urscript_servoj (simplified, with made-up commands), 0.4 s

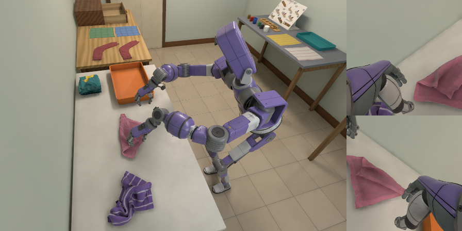R joints 91 45 -46 101 46 -85 39, 612 -219 132, 1 0 -100, 100 0 1, 47, tips 15 16 124, 21 78 125, 4 78 125, -12 78 121. L joints 121 23 -90 75 52 -64 61, 706 69 132, 11 0 -99, -99 0 -11, 48, tips 15 -15 125, 21 -78 126, 4 -78 125, -12 -78 121. Torso joints 344. Base. Camera 758 773 1034, -23 -66 -71, -96 28 5
right: servoj([1.5854, 0.7836, -0.8007, 1.7607, 0.8019, -1.4809, 0.6876])
right: rq_move(129)
right: set_thumb([0.015, 0.016, 0.124])
right: set_index([0.021, 0.078, 0.125])
right: set_middle([0.004, 0.078, 0.125])
right: set_ring([-0.012, 0.078, 0.121])
left: servoj([2.1099, 0.4081, -1.5758, 1.3049, 0.9118, -1.1153, 1.0584])
left: rq_move(129)
left: set_thumb([0.015, -0.015, 0.125])
left: set_index([0.021, -0.078, 0.126])
left: set_middle([0.004, -0.078, 0.125])
left: set_ring([-0.012, -0.078, 0.121])
set_torso([0.344])
set_base([0.000, 0.000, 0.0000])

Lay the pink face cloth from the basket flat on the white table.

right: servoj([1.5822, 0.7905, -0.7980, 1.7815, 0.8098, -1.4986, 0.6967])
right: set_thumb([0.015, 0.015, 0.124])
right: set_index([0.021, 0.079, 0.125])
right: set_ring([-0.013, 0.079, 0.121])
left: servoj([2.1097, 0.4202, -1.5740, 1.3209, 0.9133, -1.1206, 1.0594])
left: set_index([0.021, -0.078, 0.125])
